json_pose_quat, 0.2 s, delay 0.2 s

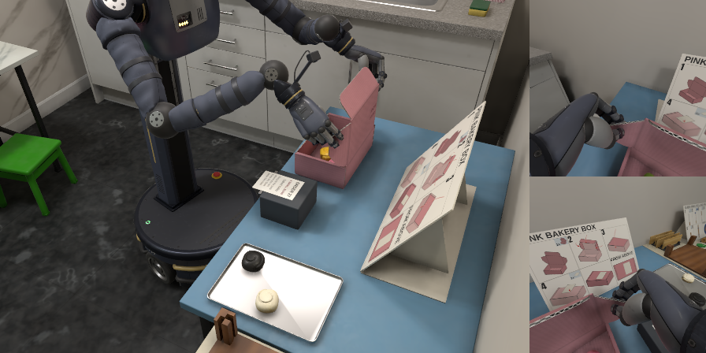R 689 -37 185, 36 50 -79, 84 -55 3, 0, tips 13 39 123, 22 50 124, 3 53 125, -10 41 57, -21 41 52. L 629 243 184, 53 -32 -78, -54 -84 -3, 0, tips 12 -39 124, 23 -49 124, 3 -54 126, -10 -41 56, -22 -41 52. Base. Camera 1228 -882 890, -53 56 -64, 75 67 -3
{"right": {"position": [0.689, -0.037, 0.185], "rotation": [0.142, -0.829, -0.453, -0.294], "gripper": 0.000, "thumb": [0.013, 0.039, 0.123], "index": [0.022, 0.050, 0.124], "middle": [0.003, 0.053, 0.125], "ring": [-0.010, 0.041, 0.057], "little": [-0.021, 0.041, 0.052]}, "left": {"position": [0.629, 0.243, 0.184], "rotation": [0.081, 0.905, -0.270, 0.319], "gripper": 0.000, "thumb": [0.012, -0.039, 0.124], "index": [0.023, -0.049, 0.124], "middle": [0.003, -0.054, 0.126], "ring": [-0.010, -0.041, 0.056], "little": [-0.022, -0.041, 0.052]}, "base": [0.000, 0.000, 0.000]}

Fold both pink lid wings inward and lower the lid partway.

{"right": {"position": [0.665, -0.012, 0.181], "rotation": [0.106, -0.881, -0.335, -0.316], "thumb": [0.018, 0.064, 0.112], "index": [0.020, 0.040, 0.119], "middle": [0.005, 0.038, 0.116], "ring": [-0.011, 0.042, 0.057]}, "left": {"position": [0.617, 0.209, 0.182], "rotation": [0.042, 0.931, -0.145, 0.333], "thumb": [0.019, -0.064, 0.112], "index": [0.020, -0.037, 0.119], "middle": [0.005, -0.039, 0.117], "ring": [-0.010, -0.043, 0.056], "little": [-0.022, -0.042, 0.051]}, "base": [0.000, 0.000, -0.001]}
